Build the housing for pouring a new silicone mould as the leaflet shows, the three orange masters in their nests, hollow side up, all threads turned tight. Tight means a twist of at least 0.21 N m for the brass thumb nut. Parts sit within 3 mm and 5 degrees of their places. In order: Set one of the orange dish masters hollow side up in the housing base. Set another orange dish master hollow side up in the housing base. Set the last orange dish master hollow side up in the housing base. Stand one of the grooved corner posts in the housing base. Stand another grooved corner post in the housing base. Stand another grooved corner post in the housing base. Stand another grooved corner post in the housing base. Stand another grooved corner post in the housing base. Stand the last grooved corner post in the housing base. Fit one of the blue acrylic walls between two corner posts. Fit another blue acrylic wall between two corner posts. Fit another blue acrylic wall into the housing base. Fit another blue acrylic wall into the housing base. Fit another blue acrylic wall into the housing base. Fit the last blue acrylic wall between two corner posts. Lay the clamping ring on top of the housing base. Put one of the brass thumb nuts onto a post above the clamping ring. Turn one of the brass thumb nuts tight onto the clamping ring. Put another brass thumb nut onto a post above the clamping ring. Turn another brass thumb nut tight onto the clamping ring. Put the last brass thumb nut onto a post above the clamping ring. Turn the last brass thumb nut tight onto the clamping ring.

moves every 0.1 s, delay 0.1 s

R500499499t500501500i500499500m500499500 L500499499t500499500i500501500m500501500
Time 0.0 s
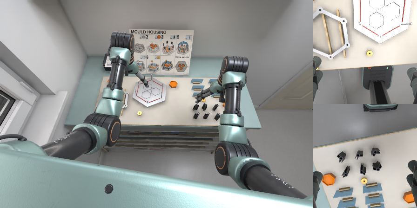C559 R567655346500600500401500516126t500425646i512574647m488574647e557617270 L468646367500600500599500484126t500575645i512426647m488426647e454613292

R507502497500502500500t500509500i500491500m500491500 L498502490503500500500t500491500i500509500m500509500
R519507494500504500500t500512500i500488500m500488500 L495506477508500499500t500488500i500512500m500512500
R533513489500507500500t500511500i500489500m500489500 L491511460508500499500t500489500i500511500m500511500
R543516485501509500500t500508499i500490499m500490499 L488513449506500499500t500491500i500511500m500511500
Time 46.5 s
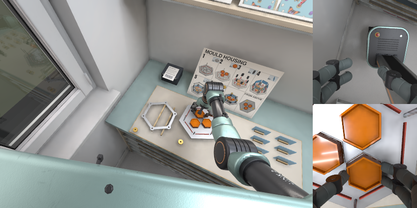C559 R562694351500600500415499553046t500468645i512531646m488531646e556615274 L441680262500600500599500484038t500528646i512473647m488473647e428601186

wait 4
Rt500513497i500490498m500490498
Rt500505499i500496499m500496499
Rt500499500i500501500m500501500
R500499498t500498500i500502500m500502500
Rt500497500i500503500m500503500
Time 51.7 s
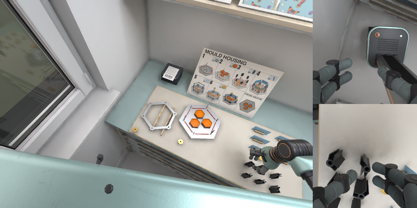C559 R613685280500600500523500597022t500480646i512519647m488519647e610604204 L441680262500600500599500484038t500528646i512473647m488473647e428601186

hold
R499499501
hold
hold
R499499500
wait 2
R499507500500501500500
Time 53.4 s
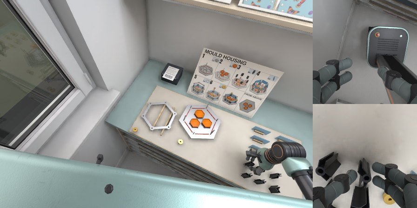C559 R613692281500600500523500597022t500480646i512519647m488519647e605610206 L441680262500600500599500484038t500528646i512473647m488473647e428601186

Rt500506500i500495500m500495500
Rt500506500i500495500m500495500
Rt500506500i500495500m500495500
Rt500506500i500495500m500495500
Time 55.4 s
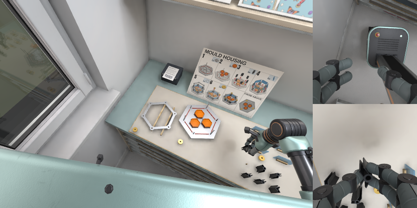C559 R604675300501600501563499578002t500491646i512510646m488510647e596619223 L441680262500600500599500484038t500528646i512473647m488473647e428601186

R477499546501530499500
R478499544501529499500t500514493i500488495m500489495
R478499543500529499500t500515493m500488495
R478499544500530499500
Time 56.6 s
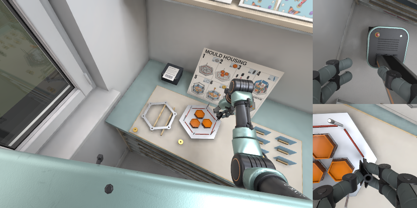C559 R585679340503600500600497498002t500491645i512510646m488510646e568621262 L441680262500600500599500484038t500528646i512473647m488473647e428601186

hold
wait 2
R501499498
hold
hold
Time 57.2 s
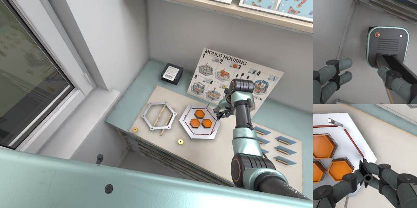C559 R585679340503600500600497498002t500491645i512510646m488510646e569621262 L441680262500600500599500484038t500528646i512473647m488473647e428601186

hold
R499500499500501499500
R499502498
R498504498500501499500
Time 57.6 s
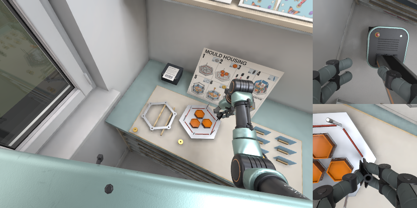C559 R585679340504600500600496497002t500491645i512510646m488510646e568621262 L441680262500600500599500484038t500528646i512473647m488473647e428601186

R499505498
R499505499
R500504499
R500504499
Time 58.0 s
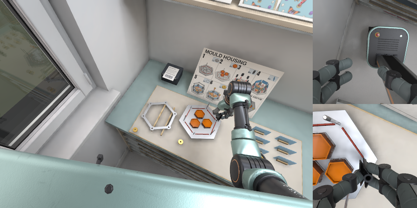C559 R585682340504600500600496496002t500491645i512510646m488510647e568621262 L441680262500600500599500484038t500528646i512473647m488473647e428601186

R500504499
R499505499
R499504499
R500504499
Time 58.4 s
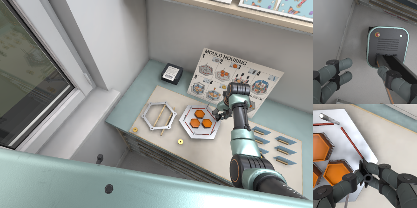C559 R585684340504600500600496496002t500491645i512510646m488510647e568621262 L441680262500600500599500484038t500528646i512473647m488473647e428601186

R500504499
R500504499
R500505499
R500504499
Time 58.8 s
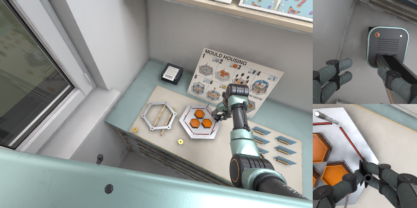C559 R585686340504600500600496496002t500491645i512510646m488510647e568621262 L441680262500600500599500484038t500528646i512473647m488473647e428601186

R500504499
R500504499
R500503499
R500501499
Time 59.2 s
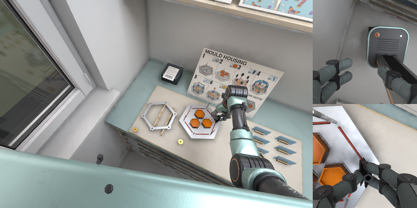C559 R585688340504600500600496496002t500491645i512510646m488510646e568621262 L441680262500600500599500484038t500528646i512473647m488473647e428601186

R500501499
R500502499
hold
R500499499
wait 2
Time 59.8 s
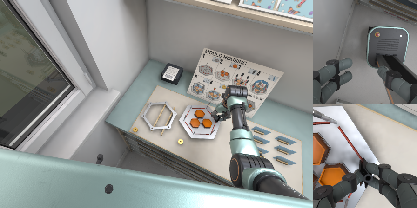C559 R585688340505600500600495496002t500491645i512510646m488510646e568621262 L441680262500600500599500484038t500528646i512473647m488473647e428601186

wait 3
Rt500507497i500493498m500494498
Rt500499500i500499500m500499500
Rt500498500i500502500m500502500
Rt500497500i500503500m500503500
Rt500497500i500504500m500504500
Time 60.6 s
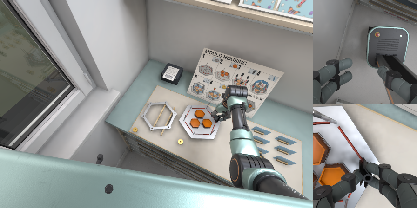C559 R585688340505600500600495496005t500489646i512511647m488511647e568621262 L441680262500600500599500484038t500528646i512473647m488473647e428601186

Rt500492500i500508500m500508500
Rt500492500i500510500m500510500
Ri500506500m500506500
Ri500502500m500502500
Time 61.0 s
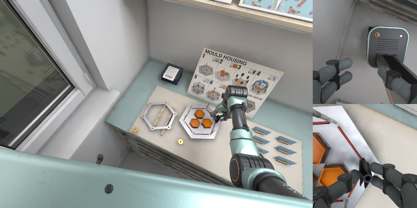C559 R585688340504600500600496496020t500481646i512519647m488519647e568621262 L441680262500600500599500484038t500528646i512473647m488473647e428601186

Rm500499500
hold
R499498499
R500492499
R500481499
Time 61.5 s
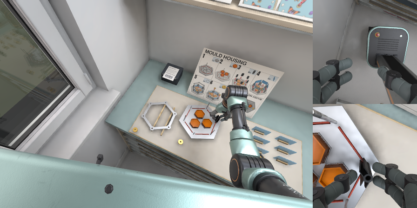C559 R585687340504600500600496496022t500480646i512519647m488519647e567621262 L441680262500600500599500484038t500528646i512473647m488473647e428601186

R503475494501500501500
R507477487
R515484475500501501500
R523490462
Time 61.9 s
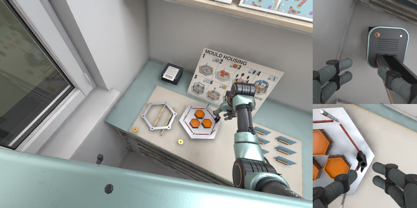C559 R588678335503600501600497496022t500480646i512519647m488519647e571623256 L441680262500600500599500484038t500528646i512473647m488473647e428601186

R529496453499502501500
R532499449500502501500
R533499448500502501500
R532499448500502501500
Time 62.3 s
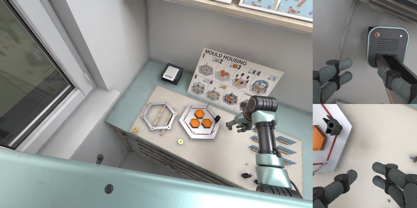C559 R601677314502600501600498493022t500480646i512519647m488519647e587623236 L441680262500600500599500484038t500528646i512473647m488473647e428601186

R532500448500502501500
R532500448499502501500
R532500449499502501500
R532500449500502501500
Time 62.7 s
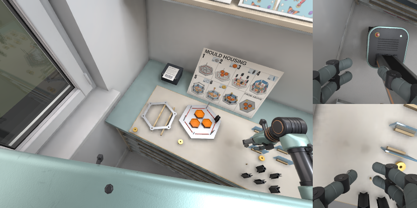C559 R614678292501600500600499490022t500480646i512519647m488519647e608609214 L441680262500600500599500484038t500528646i512473647m488473647e428601186

R529503454500502501500
R524509460
R517515472500501500500
R509517485500501500500
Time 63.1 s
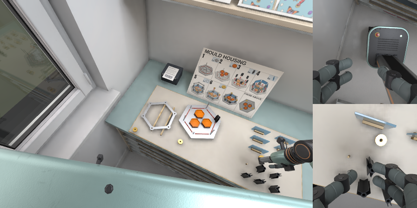C559 R624681276500600501599500488022t500480646i512519647m488519647e622589204 L441680262500600500599500484038t500528646i512473647m488473647e428601187

R504514494
hold
R499501500500500500500
hold
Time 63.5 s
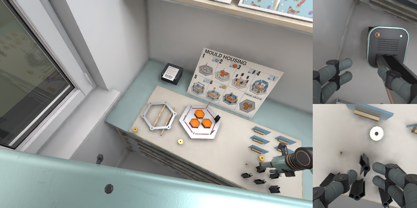C559 R626685274500600500599500488022t500480646i512519647m488519647e620592203 L441680262500600500599500484038t500528646i512473647m488473647e428601186

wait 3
R499499501
hold
hold
R499499500
hold
R499500500
R499507501
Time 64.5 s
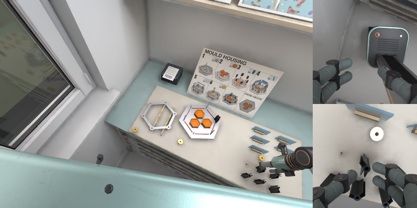C559 R626685274500600500599500488022t500480646i512519647m488519647e620592203 L441680262500600500599500484038t500528646i512473647m488473647e428601186

R499514501
R499516501
R499513500500499500500
R499507500
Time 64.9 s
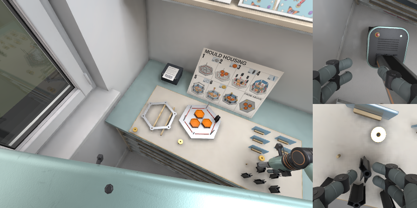C559 R626691275500600500599500488022t500480646i512519647m488519647e614599204 L441680262500600500599500484038t500528646i512473647m488473647e428601186

hold
hold
hold
Rt500506500i500495500m500495500
hold
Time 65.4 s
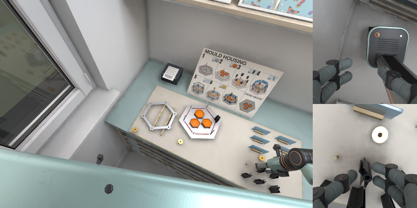C559 R626692275500600501599500489021t500480646i512519647m488519647e614600204 L441680262500600500599500484038t500528646i512473647m488473647e428601186

Ri500495500m500495500
Rt500506500i500495500m500495500
Rt500506500i500495500m500495500
Rt500506500i500495500m500495500
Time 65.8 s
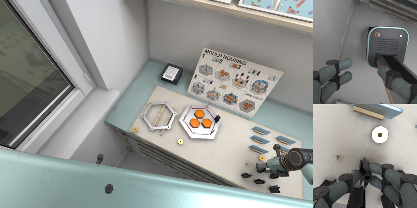C559 R626692275500600501599500489008t500488646i512513647m488513647e614600204 L441680262500600500599500484038t500528646i512473647m488473647e428601186

Rt500501500i500494500m500494500
Ri500494499m500494499
Ri500493499m500493499
Rt500507497i500497498m500497498
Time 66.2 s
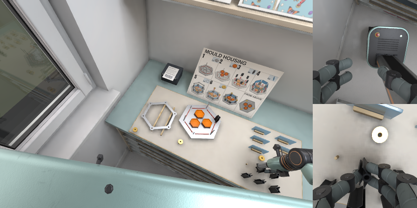C559 R626692275500600500599500489005t500487647i512510647m488510647e614600204 L441680262500600500599500484038t500528646i512473647m488473647e428601186

Rt500513495i500494497m500494497
Rt500519491i500491495m500490495
R499492501i500488495m500488495
R499479501t500516492m500487494
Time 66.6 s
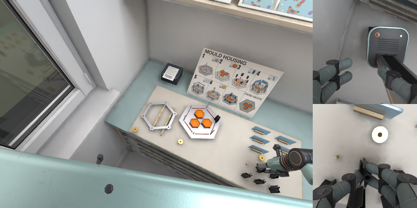C559 R626692275500600500599500488002t500491645i512510647m488510647e614600204 L441680262500600500599500484038t500528646i512473647m488473647e428601186

R499465502t500515493
R497456505500499500500
R494454509499497500500
R488458516499494500500
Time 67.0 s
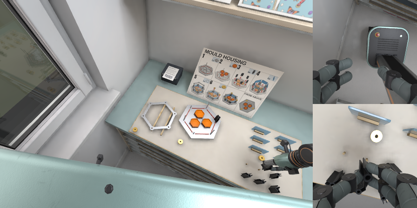C559 R625675277500600500600500490002t500491645i512510647m488509647e627580207 L441680262500600500599500484038t500528646i512473647m488473647e428601187

R484466523500491500500
R483480528500489500500
R481490530500488499500
R478496534500487499500
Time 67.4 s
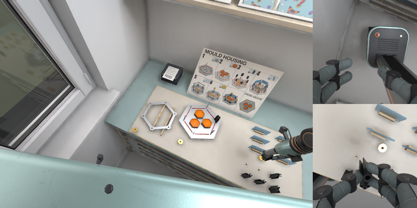C559 R618665288501600500600499506002t500491645i512510647m488509647e623590210 L441680262500600500599500484038t500528646i512473647m488473647e428601186

R476498538500486499500
R472500544500484500500
R471500546500483500500
R470500547500482499500
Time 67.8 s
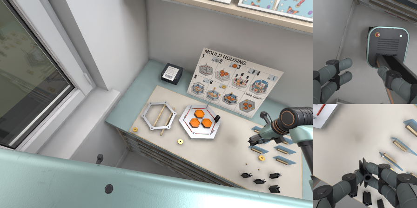C559 R608665305501600500596499528002t500491645i512510647m488509647e602615226 L441680262500600500599500484038t500528646i512473647m488473647e428601186

R469499548500482499500
R469499547500482499500
R470499546500482499500
R471500546501482499500
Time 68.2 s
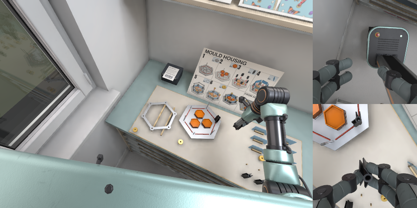C559 R595665326501600500585499552002t500491645i512510647m488509647e582623249 L441680262500600500599500484038t500528646i512473647m488473647e428601186

R472499546501482500500
R471499547501481500500
R471499546501482499500
R472500545501482499500
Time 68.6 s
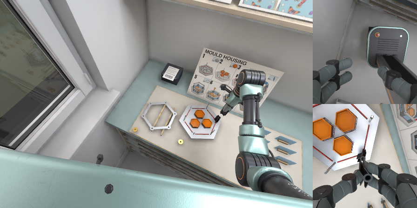C559 R583665346501600501569498573002t500491645i512510647m488509647e569618268 L441680262500600500599500484038t500528646i512473647m488473647e428601186

R475501540501484500500
R481504531501488500500
R488508519501492500500
R493509510501496500500
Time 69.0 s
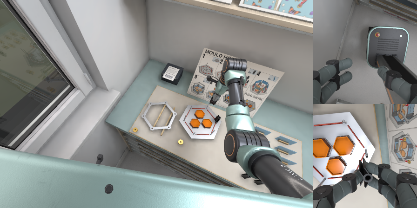C559 R575668359502600501554498584002t500491645i512510647m488509647e563610280 L441680261500600500599500484038t500528646i512473647m488473647e429601185

R497505503
R499501500501500500500i500487494
hold
hold
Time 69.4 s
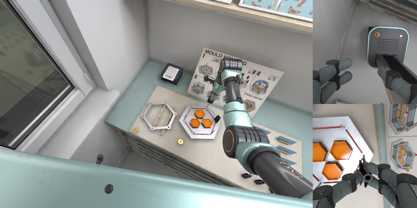C559 R574669361502600502553497585002t500491645i512509647m488509647e562609281 L441680262500600500599500484038t500528646i512473647m488473647e428601186

hold
hold
R501499498
hold
R501499498
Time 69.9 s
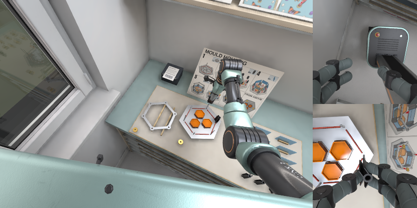C559 R574669361502600502553497585002t500491645i512509647m488509647e563610280 L441680262500600500599500484038t500528646i512473647m488473647e428601186

hold
hold
hold
R499499497501499500500
R498499496502499500500
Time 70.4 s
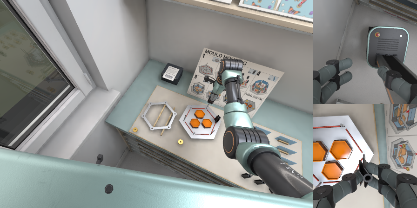C559 R574669360502600503552497585002t500491645i512509647m488509647e563610280 L441680262500600500599500484038t500528646i512473647m488473647e428601186

R498501496
R499503498501500500500
R500504499
R500505499
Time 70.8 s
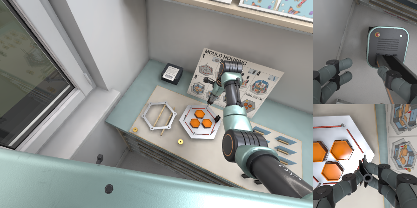C559 R574670360501600504552496585002t500491645i512509647m488509647e562611278 L441680262500600500599500484038t500528646i512473647m488473647e428601186

R500505499
R500505499
R500505499
R500504499
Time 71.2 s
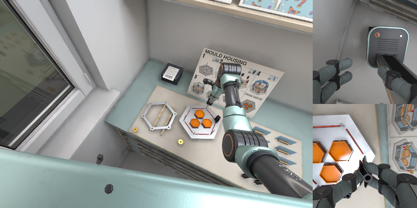C559 R574673360501600504552496585002t500491645i512509647m488509647e562611278 L441680262500600500599500484038t500528646i512473647m488473647e428601186

R500504499
R500505499
R500505499
R500505499
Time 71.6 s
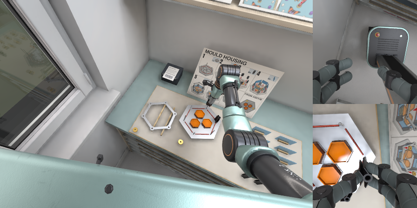C559 R574676360501600504552496585002t500491645i512509647m488509647e562611279 L441680262500600500599500484038t500528646i512473647m488473647e428601186

R500505499
R500505499
R500504499
R500504499
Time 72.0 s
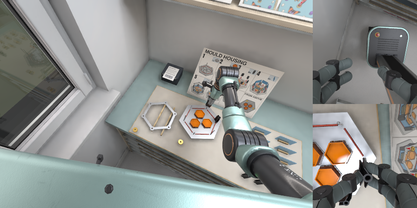C559 R574678360501600504552496585002t500491645i512509647m488509647e562611279 L441680262500600500599500484038t500528646i512473647m488473647e428601186

R500505499
R500505499
R500505499
R500505499
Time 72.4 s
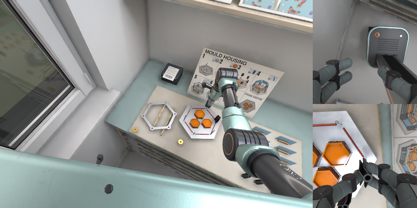C559 R574681360501600504552496585002t500491645i512509647m488509647e563611279 L441680262500600500599500484038t500528646i512473647m488473647e428601186

R500505499
R500504499
R500504499
R500505499
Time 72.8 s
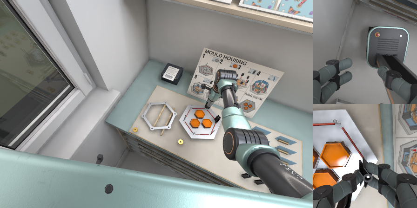C559 R574683360501600504552496585002t500491645i512509647m488509647e563610280 L441680262500600500599500484038t500528646i512473647m488473647e428601186

R500505499
R500504499
R500505499
R500505499
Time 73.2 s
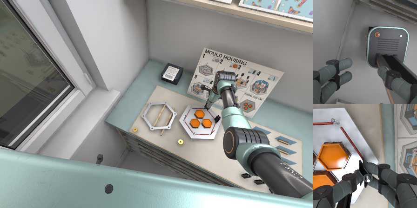C559 R574686360501600504552496585002t500491645i512509647m488509647e563610280 L441680262500600500599500484038t500528646i512473647m488473647e428601186

R500505499
R500504499
R500503499
R500502499
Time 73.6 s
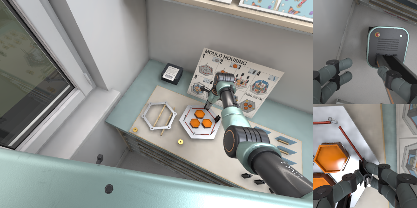C559 R574688360501600504552496585002t500491645i512509647m488509647e563609281 L441680262500600500599500484038t500528646i512473647m488473647e428601186

R500502498
R500502498
R500499499
hold
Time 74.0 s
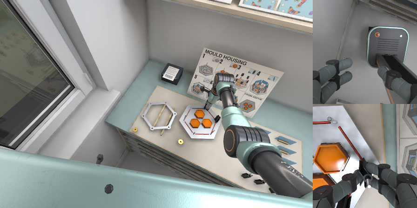C559 R574688360502600504552496585001t500491645i512509647m488509647e563609281 L441680262500600500599500484038t500528646i512473647m488473647e428601186

hold
hold
hold
hold
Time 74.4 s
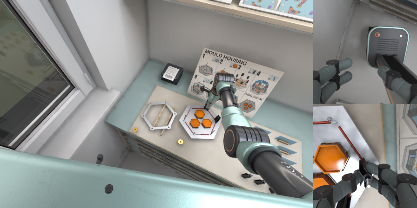C559 R574688360502600504552496585002t500490646i512509647m488509647e563609281 L441680262500600500599500484038t500528646i512473647m488473647e428601186

Rt500513495i500488495m500488495
Rt500506498i500495498m500495498
Rt500499500i500501500m500501500
Rt500499500i500502500m500502500
Rt500497500i500503500m500503500
Rt500496500i500504500m500504500
Rt500491500i500509500m500509500
Ri500509500m500509500
